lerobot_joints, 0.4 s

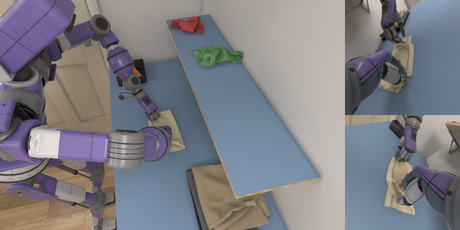R joints 116 22 -142 90 38 4 38, 493 -30 798, 17 3 -99, 17 98 6, 30, tips 15 24 125, 21 69 125, 4 69 125, -13 70 122. L joints 110 46 -138 104 2 -11 74, 452 151 775, 10 1 -99, -56 83 -4, 0, tips 17 -42 124, 22 -55 122, 4 -55 125, -13 -60 122. Torso joints 452. Base. Camera 416 -625 1700, 13 64 -76, 97 -23 -3
{"right_j1.pos": 116.1, "right_j2.pos": 22.3, "right_j3.pos": -141.9, "right_j4.pos": 90.0, "right_j5.pos": 38.1, "right_j6.pos": 3.6, "right_j7.pos": 38.3, "right_grip.pos": 31, "right_thumb_x.pos": 14.5, "right_thumb_y.pos": 23.8, "right_thumb_z.pos": 124.7, "right_index_x.pos": 21.2, "right_index_y.pos": 68.8, "right_index_z.pos": 125.2, "right_middle_x.pos": 3.8, "right_middle_y.pos": 69.1, "right_middle_z.pos": 125.1, "right_ring_x.pos": -12.5, "right_ring_y.pos": 69.7, "right_ring_z.pos": 121.7, "left_j1.pos": 110.4, "left_j2.pos": 46.3, "left_j3.pos": -137.7, "left_j4.pos": 103.5, "left_j5.pos": 2.0, "left_j6.pos": -11.4, "left_j7.pos": 74.1, "left_grip.pos": 0, "left_thumb_x.pos": 16.9, "left_thumb_y.pos": -42.3, "left_thumb_z.pos": 124.4, "left_index_x.pos": 22.0, "left_index_y.pos": -54.6, "left_index_z.pos": 122.3, "left_middle_x.pos": 4.3, "left_middle_y.pos": -54.5, "left_middle_z.pos": 125.4, "left_ring_x.pos": -12.8, "left_ring_y.pos": -60.0, "left_ring_z.pos": 121.7, "t1.pos": 452.3, "forward.pos": 0.0, "left.pos": 0.0, "turn_left.pos": 0.0}

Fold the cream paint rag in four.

{"right_j1.pos": 115.4, "right_j2.pos": 19.7, "right_j3.pos": -144.4, "right_j4.pos": 86.9, "right_j5.pos": 33.9, "right_j6.pos": 9.7, "right_j7.pos": 34.7, "right_grip.pos": 31, "right_thumb_x.pos": 14.5, "right_thumb_y.pos": 24.1, "right_thumb_z.pos": 124.5, "right_index_x.pos": 21.7, "right_index_y.pos": 69.4, "right_index_z.pos": 125.1, "right_middle_x.pos": 3.8, "right_middle_y.pos": 69.2, "right_middle_z.pos": 125.1, "right_ring_x.pos": -12.5, "right_ring_y.pos": 69.8, "right_ring_z.pos": 121.7, "left_j1.pos": 109.7, "left_j2.pos": 46.3, "left_j3.pos": -137.3, "left_j4.pos": 103.1, "left_j5.pos": 1.7, "left_j6.pos": -11.4, "left_j7.pos": 74.1, "left_grip.pos": 0, "left_thumb_x.pos": 21.1, "left_thumb_y.pos": -62.1, "left_thumb_z.pos": 116.2, "left_index_x.pos": 20.1, "left_index_y.pos": -42.1, "left_index_z.pos": 116.2, "left_middle_x.pos": 4.3, "left_middle_y.pos": -54.5, "left_middle_z.pos": 125.4, "left_ring_x.pos": -12.8, "left_ring_y.pos": -60.0, "left_ring_z.pos": 121.7, "t1.pos": 452.1, "forward.pos": -0.1, "left.pos": -0.2, "turn_left.pos": 0.0}
